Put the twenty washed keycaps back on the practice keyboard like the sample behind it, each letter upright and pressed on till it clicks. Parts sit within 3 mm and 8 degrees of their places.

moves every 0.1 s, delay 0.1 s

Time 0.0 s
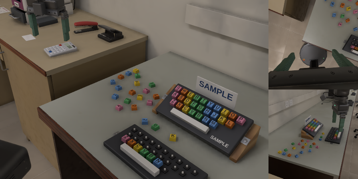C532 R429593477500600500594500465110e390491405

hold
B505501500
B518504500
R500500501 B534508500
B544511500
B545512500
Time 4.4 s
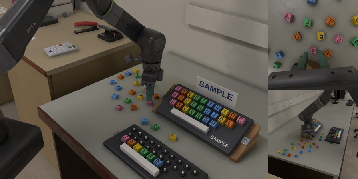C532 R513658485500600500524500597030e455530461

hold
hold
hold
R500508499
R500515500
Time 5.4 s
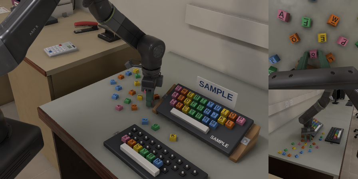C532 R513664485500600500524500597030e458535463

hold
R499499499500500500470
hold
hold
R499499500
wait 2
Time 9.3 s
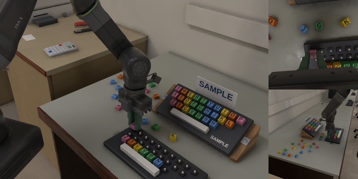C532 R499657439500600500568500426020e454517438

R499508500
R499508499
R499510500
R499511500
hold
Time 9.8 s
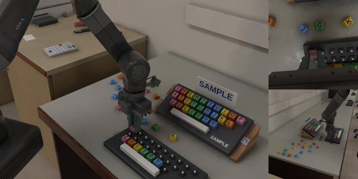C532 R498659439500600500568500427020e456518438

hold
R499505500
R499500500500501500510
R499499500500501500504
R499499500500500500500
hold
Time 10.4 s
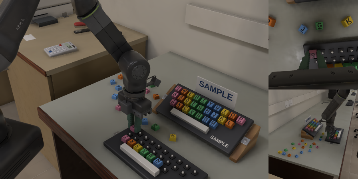C532 R498659439500600500567500426028e455518438

hold
hold
R499498499
R499491499
R499484501500500500506
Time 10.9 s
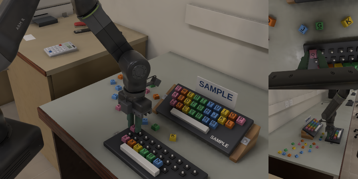C532 R499658439500600500568500426024e455518438

R499481508
R499483516
R498489529500499500500
R498495541500498500500
R497499552500498500500
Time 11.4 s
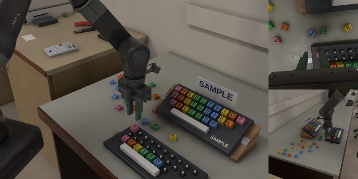C532 R498651448500600500568500427030e449514440

R497500558500498500500
R497499561
R497500561500499500500
R498501561501498500500
R498504559501498500500
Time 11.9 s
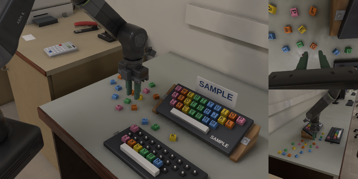C532 R497651480500600499570500429030e445518456

R497509552501498500500
R497514543
R498514530
R499510518500499500500
R499505507
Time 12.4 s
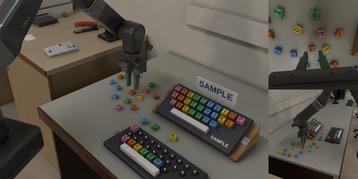C532 R496657503499600500572500431030e444528470

hold
hold
hold
R499506499
R498513498501501499500
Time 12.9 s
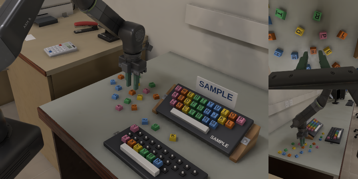C532 R496658504500600500573500431030e444530471

R498514498
R499510499500500500500
R500506500
hold
R499501499
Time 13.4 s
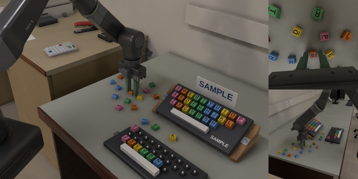C532 R496664504500600500572500431030e446533473

R499500499500500500470
hold
hold
hold
hold
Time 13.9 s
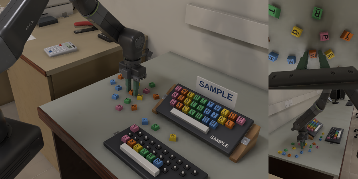C532 R496664504500600500572500431021e446533473

hold
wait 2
R499493500
R499486499500501500500
R499478493500505500500
R500474485500510500500
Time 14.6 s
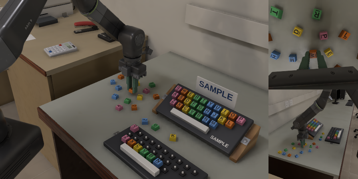C532 R496661503500600500571500430020e446532473

R502474473500517500500
R503478462500525500500
R504485453500531500500
R504492448500535500500
R505497445499536500500
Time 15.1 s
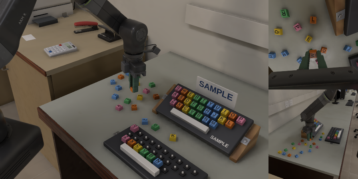C532 R498650485500600501536501407020e444521461

R504499445499536500500
R504499445499536500500
R504499445500537500500
R504499445500537499500
R504500446499536499500
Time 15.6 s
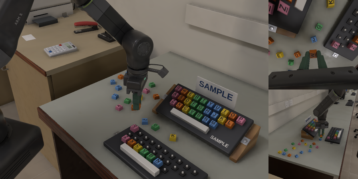C532 R501650456499600501468501405020e449516446

R503504453499531500500
R503508461500526500500
R502509473500518500500
R501508483499511500500
R500505493499505500500
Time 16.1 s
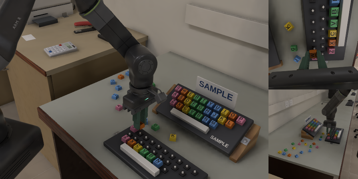C532 R503653435500600501428500430020e454515434

hold
hold
hold
R498503500
R498507500
R499509500
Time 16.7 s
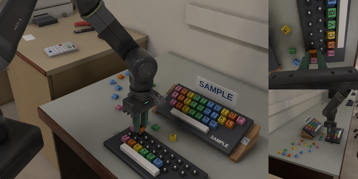C532 R503655434500600500427500432020e455517434

R499508500
R499508500
R499508500
R499509500
R499512500
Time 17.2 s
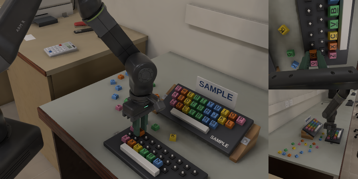C532 R503659434500600500427500432020e458519435

R499512500
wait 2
R499505500
R499500500500500500510
R499499500500500500504
hold
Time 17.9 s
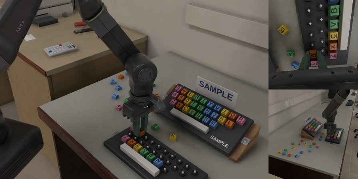C532 R503659434500600500427500432020e458519435

hold
R499497499
R498490499
R499484501500501500506
R499482507500503500500
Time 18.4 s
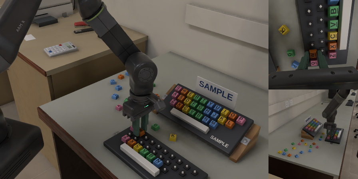C532 R503657434500600500427500432024e457518434

R500484515500507500500
R500489528500513500500
R500495539500518500500
R500499548500522499500
R500500553500524500500
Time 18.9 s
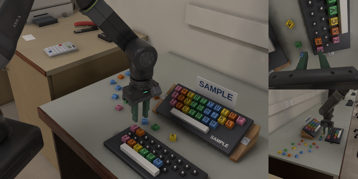C532 R503651445500600500416500447030e452515439

R500499557500526500500
R500499557501526500500
R500501557501526500500
R501504555500526500500
R500510549500523499500
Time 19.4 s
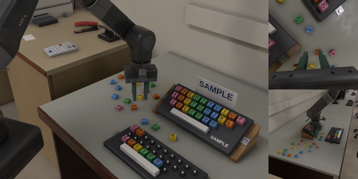C532 R504651475500600500400500490030e449520454

R500514540501519499500
R500513527501514500500
R500510516501508500500
R499505507
R498501502500501500500
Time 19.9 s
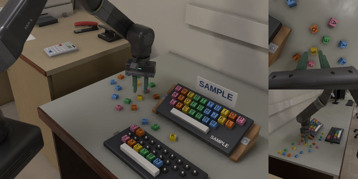C532 R504657494500600500402500521030e449529466

hold
hold
R499506499
R499513499
R499515499
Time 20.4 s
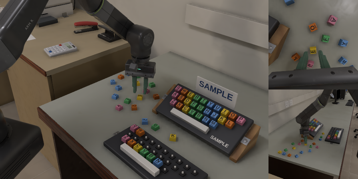C532 R504659495500600500402500522030e450530467

R499511499
R499506499
R499503500
hold
hold
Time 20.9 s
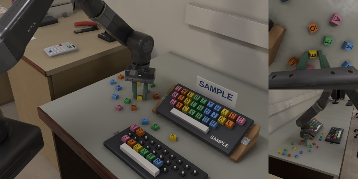C532 R504664495499600500402499522030e452533468

R499499499500500499470
hold
hold
hold
hold
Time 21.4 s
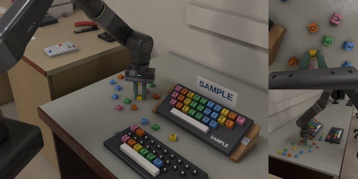C532 R504664495500600500402500522020e452533469

hold
R499493500
R499486498
R499478492500497500500
R500474483500493500500
R501474470500488500500
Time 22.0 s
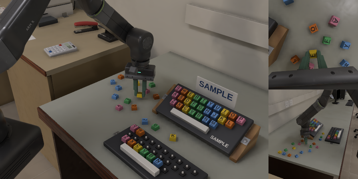C532 R504659493500600500402500521020e450530466

R501478458500483500500
R502485447500478500500
R503492441500475500500
R503497438500474500500
R502499438499474500500
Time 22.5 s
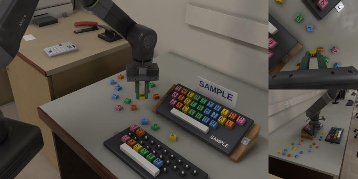C532 R505650470500600501401500487020e450519451

R502499437499473500500
R502500439499474500500
R502503446500477500500
R501507456500481500500
R500509469499486500500
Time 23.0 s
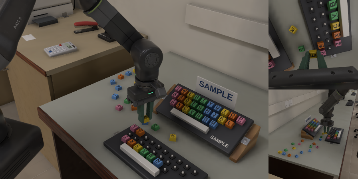C532 R508651436500600501419501441020e455516432

R500509481499491500500
R500505492
hold
R499499500
hold
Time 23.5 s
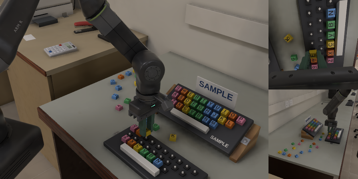C532 R508654429500600500427500432020e458518430

R499500500
R499504500
R499507500
R499508500
R500508501
R500508501
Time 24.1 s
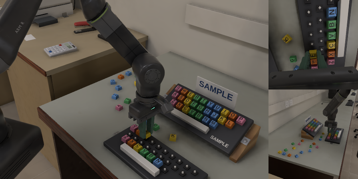C532 R508657429500600500426500432020e460520431

R499508500
R499508499
R499511500
R499511500500500500500
hold
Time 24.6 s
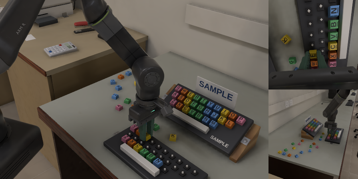C532 R508659429500600500426500432020e461521431

hold
R499505500
R499500500500500500510
R499499500500500500504
hold
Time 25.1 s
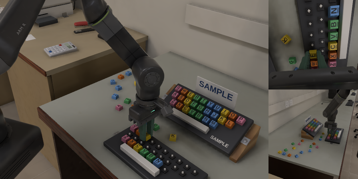C532 R508659429500600500427500432024e461521431

hold
R499497500
R499491500
R499484501500500500506
R497481507500501500500
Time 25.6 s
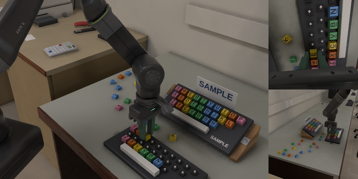C532 R508656429500600500427500432024e459518431

R497483516500502500500
R495490530500503500500
R495495542500504500500
R495498552500504500500
R497499558500505500500
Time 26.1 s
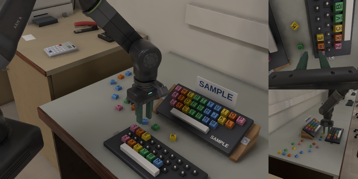C532 R506651447500600500423500437030e453516440

R499500561500505500500
R501500561501505500500
R503500560501506500500
R505499560501506500500
R508499560500505500500
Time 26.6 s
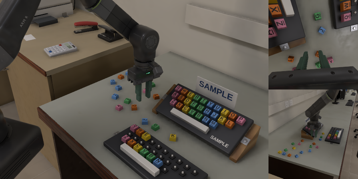C532 R507651476500600500417500444030e450521453

R510499559500505500500
R513501559501506499500
R515503557501506499500
R515509551501505500500
R513515542501503500500
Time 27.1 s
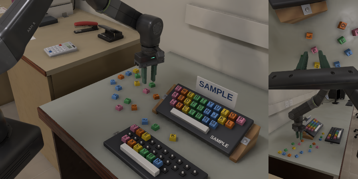C532 R513652508500600500412500453030e451533469

R509514528500502500500
R506509516500502499500
R503504507501501499500
R500501502
R499499500
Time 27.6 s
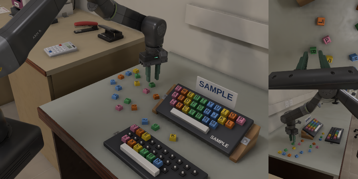C532 R517658519500600500410500456030e454546477

hold
R499500500
R498506500
R498513499
R498514499
R499510499
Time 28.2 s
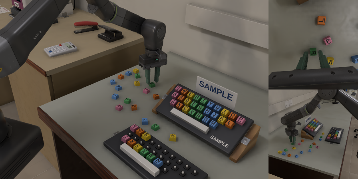C532 R517662519500600500410500456030e454547478

R499506500
R499503500
hold
hold
R499499499500500500470
hold
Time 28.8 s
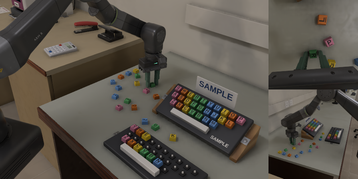C532 R517664519500600500410500456030e455549479

hold
hold
hold
hold
R499492500
R499485499
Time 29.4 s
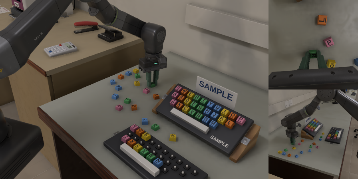C532 R517664519500600500410500456020e455549479

R497478495500495500500
R495475489500489500500
R493475480500480500500
R491478472500472500500
R490485465500465500500
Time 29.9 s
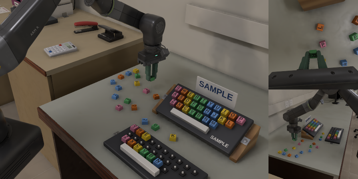C532 R515653513500600500422500437020e452540474

R490491461500460500500
R490496459499458500500
R491498459499458500500
R491500459500458500500
R493499459500458500500
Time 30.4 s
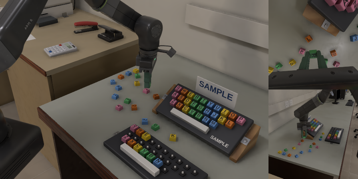C532 R511650493500600500485500401020e450528463

R494499459499458500500
R495499460499457500500
R496499459500457500500
R496499459500458500500
R497499459500458500500
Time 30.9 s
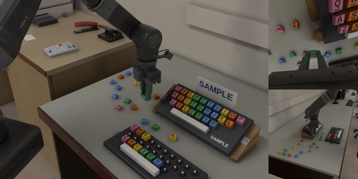C532 R509650468500600501565501424020e451520450

R498499459500457500500
R500500459500457499500
R501499459500458499500
R501499459499458500500
R502499458499458500500
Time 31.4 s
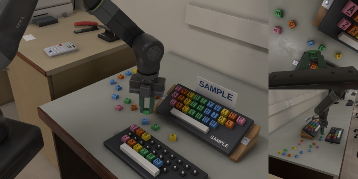C532 R509650449500600501599500484020e453518441

R504499459500457499500
R505500460500458499500
R504504464499463500500
R504508470499470500500
R503509480500479500500
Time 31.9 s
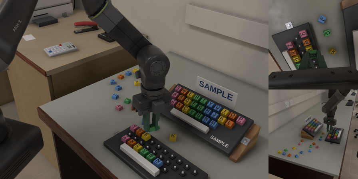C532 R512652427500600500581500558020e458518429

R501508488500487500500
R500505494500493500500
hold
R499499500
hold
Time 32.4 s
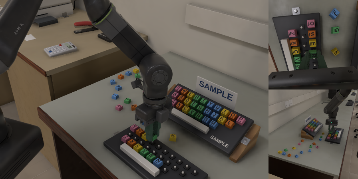C532 R513654423500600500573500568020e460519427

hold
R499503500
R500508501
R500509501
R499508500
R499508500500500499500
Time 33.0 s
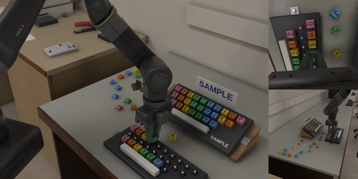C532 R513657424499600500573500568020e462521428

R499508500
R499508500
R499512500
hold
hold
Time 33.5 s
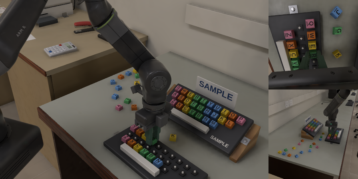C532 R513659424501600500573499568020e463522428

R499505500
R499500500500500500510
R499499500500500500504
hold
hold
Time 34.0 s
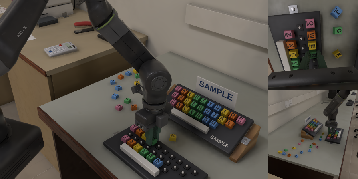C532 R513659424500600500573500568029e463522428

hold
hold
R499497500
R499491500
R499484501500501500506
